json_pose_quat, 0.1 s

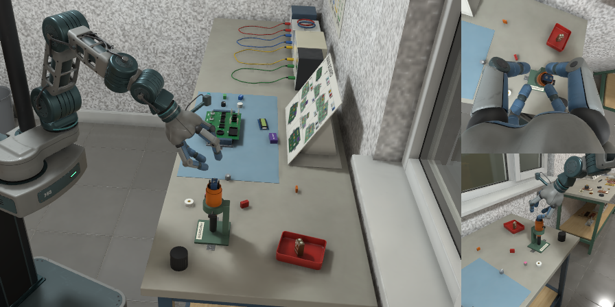R 602 183 251, 57 25 -79, -2 -95 -31, 47, tips 0 -33 157, 32 0 157, 0 33 157, -33 0 157. Camera 1153 -872 1059, -35 76 -56, 90 44 4
{"arm": {"position": [0.602, 0.183, 0.251], "rotation": [0.147, -0.944, 0.055, -0.292], "gripper": 0.047, "thumb": [0.000, -0.033, 0.157], "index": [0.032, 0.000, 0.157], "middle": [0.000, 0.033, 0.157], "ring": [-0.033, 0.000, 0.157]}}

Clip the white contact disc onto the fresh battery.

{"arm": {"position": [0.564, 0.205, 0.248], "rotation": [0.105, -0.960, -0.010, -0.259], "gripper": 0.045, "thumb": [0.000, -0.032, 0.157], "index": [0.030, 0.000, 0.157], "middle": [0.000, 0.030, 0.157], "ring": [-0.031, 0.000, 0.157]}}
